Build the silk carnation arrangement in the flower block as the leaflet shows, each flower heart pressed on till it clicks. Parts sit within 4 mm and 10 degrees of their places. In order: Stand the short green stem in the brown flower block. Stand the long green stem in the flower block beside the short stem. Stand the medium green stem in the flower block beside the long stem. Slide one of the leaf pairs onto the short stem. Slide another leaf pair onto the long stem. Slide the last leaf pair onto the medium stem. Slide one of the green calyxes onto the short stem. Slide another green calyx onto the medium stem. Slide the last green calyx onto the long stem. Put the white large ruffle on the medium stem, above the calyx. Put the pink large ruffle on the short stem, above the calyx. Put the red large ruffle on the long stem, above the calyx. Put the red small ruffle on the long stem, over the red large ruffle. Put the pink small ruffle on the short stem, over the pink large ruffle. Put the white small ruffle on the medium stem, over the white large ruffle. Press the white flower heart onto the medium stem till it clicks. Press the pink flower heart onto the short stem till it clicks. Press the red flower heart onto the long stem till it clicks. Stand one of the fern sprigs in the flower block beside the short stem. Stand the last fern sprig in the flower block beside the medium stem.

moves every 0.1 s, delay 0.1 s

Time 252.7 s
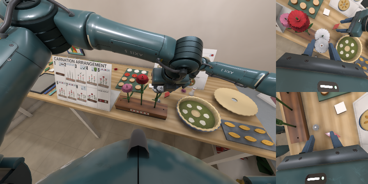C546 R550607360452587512524500597052e613546288 L527570326501587550600499499045e452511307 E500546

L500502522
L499504516
L500506509
L500507503
L500506500
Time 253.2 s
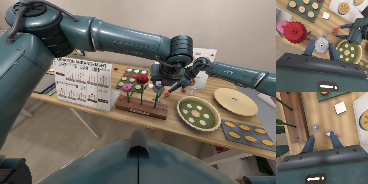C546 R550607360452587512524500597052e613546288 L527573335501587550600499499045e451514307 E500546

L500504500
hold
hold
hold
L500505500500500500509
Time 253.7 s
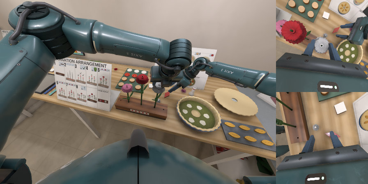C546 R550607360452587512524500597052e613546288 L527574335501586550600499499045e451514308 E500546

L500509500
L500510500
L501507500
L501503500
L500501500
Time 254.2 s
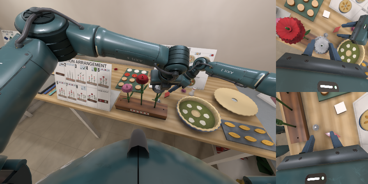C546 R550607360452587512524500597052e613546288 L527578335501586550600499499046e452516308 E500546

hold
hold
L500501500500499500520
hold
hold
hold
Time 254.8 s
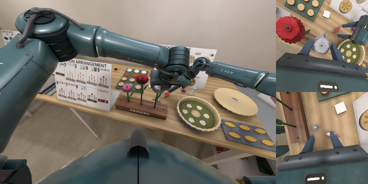C546 R550607360452587512524500597052e613546288 L527578335501586550600499499064e452516308 E500546

R499501499 L500498499
R495506497 L500491495
R490514493 L499481491500501500500
R483522489500499500500 L493471491500502500500
R479527487 L485466494500504500497
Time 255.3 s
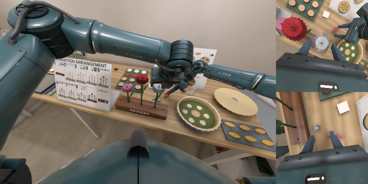C546 R547611358452587512524500597052e613547288 L526572332502586550600499498066e451514308 E500546

R481524488 L473468501500506500500
R487516492 L462475508500508500497
R494508496 L457482512499509500500
L455486513499509501497
L454487512500509501500e449499486
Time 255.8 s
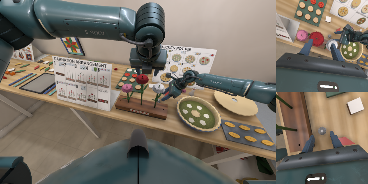C546 R540620354452587512524500597052e611551289 L508558335509586550599499485057e431509305 E500546

L454488512500508500497e450502483
L454488512500508500500
L455488512500508500497
L456487512500508500500
L458488511500508501500
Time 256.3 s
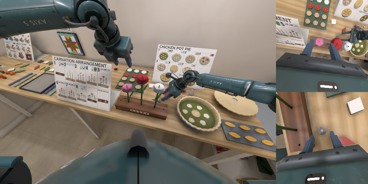C546 R540620354452587512524500597052e611551289 L483551342516586548595499469051e404511296 E500546

L467490509500506501500
L478493506499504500500
L489495503500502500500
L496498501
hold
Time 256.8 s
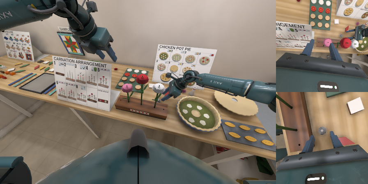C546 R540620354452587512524500597052e611551289 L470546345520586547592500461051e392515288 E500546

hold
R496507501
R492513502
R491517502
R491516503e491504507
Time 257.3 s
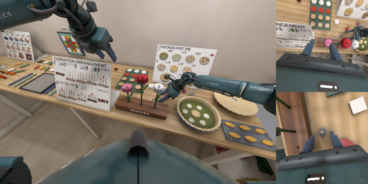C546 R538623354452587512524500597052e609553290 L470546345520586547592500461051e392515288 E500546

R492515502
R493512502
R494511501
R495509502
R497505501
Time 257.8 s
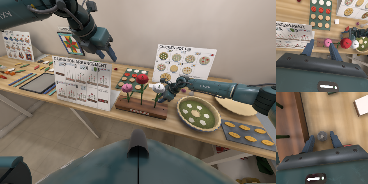C546 R534631355452587512524500597052e605556293 L470546345520586547592500461051e392515288 E500546

hold
R500500500
R500500500500500500470
hold
hold
hold
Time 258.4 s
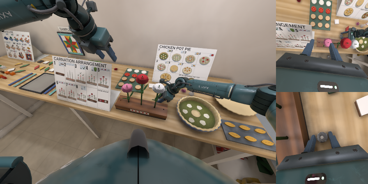C546 R533632355452587512523500597038e604556293 L470546345520586547592500461051e392515288 E500546

hold
hold
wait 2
R501489499
R504476497500502500500
R515467491500505500500
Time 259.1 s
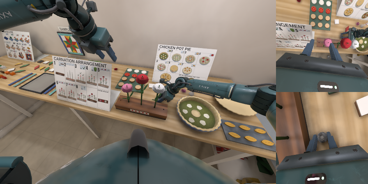C546 R533630355452587512524500597032e605555293 L470546345520586547592500461051e392515288 E500546

R525464485500509500500
R531463481500511500500
R533464478500512500500
R529463475500513500500
R523460474499513500500
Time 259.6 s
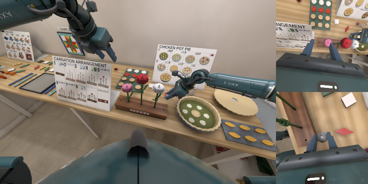C546 R547611347455587521540499592032e620545279 L470546345520586547592500461051e392515288 E500546

R515457473499513500500
R507456472499513500500
R498456472499514500500
R490456474500514500500e505485486
R479460479500515500500
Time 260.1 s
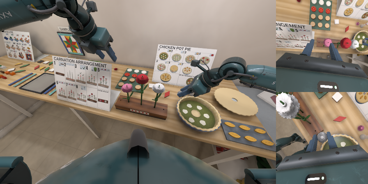C546 R554587332462587532563499578032e630537262 L470546345520586547592500461051e392515288 E500546

R468465485499516500500 L500500500
R458477496499516500500
R453488505500514500500
R460495507500511500500
R473498506500507501500
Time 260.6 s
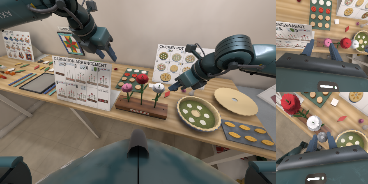C546 R536571327473587542582498557032e622528276 L470546345520586547592500461051e392515288 E500546

R487499503500503501500
R496500501
hold
hold
R495501508
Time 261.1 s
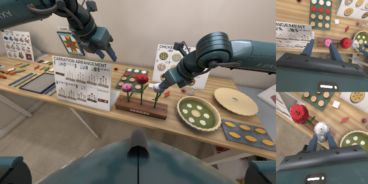C546 R528570329476587544586498551032e615526284 L470546345520586547592500461051e392515288 E500546

R491502516
R491504516
R493505512
R496506506
R498507502
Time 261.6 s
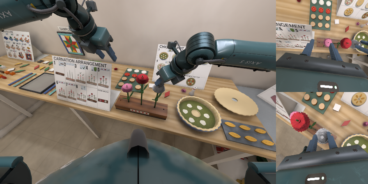C546 R525572335476587543586498552032e611526288 L470546345520586547592500461051e392515288 E500546

R500505500
hold
hold
hold
R500504500
R500508500
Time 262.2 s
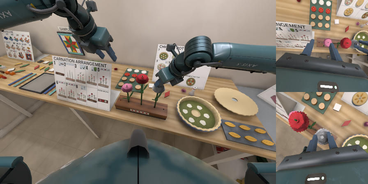C546 R524574335475587544586498552032e611527289 L470546345520586547592500461051e392515288 E500546

R500509500
R500512500
hold
R501512500
R502512500498501499500
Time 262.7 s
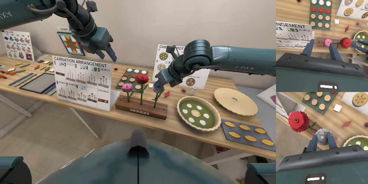C546 R524575336474585545586498552032e611528289 L470546345520586547592500461051e392515289 E500546

Re499499501
hold
hold
R501507500498500498509
R501503500
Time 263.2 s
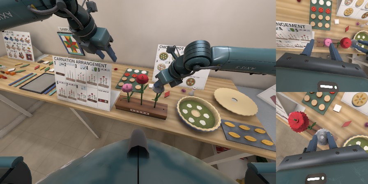C546 R524575336475585546586498551032e611528289 L470546345520586547592500461051e392515289 E500546

R501498501498500499500
R500494500499500500509
R499494500
hold
R500500500
